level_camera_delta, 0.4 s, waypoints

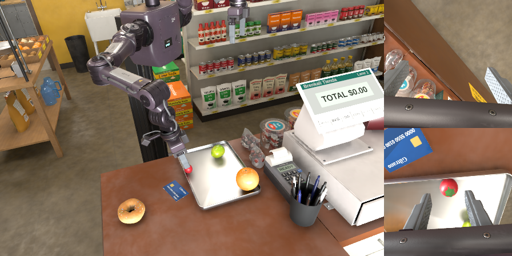R -76 632 744, 24 97 8, -30 0 95, 47. L 167 328 1167, 0 100 0, 46 0 89, 110. Camera 698, -4 55 83, 100 8 0

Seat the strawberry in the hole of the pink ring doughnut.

R504517502500500500496 L500500500500500500500
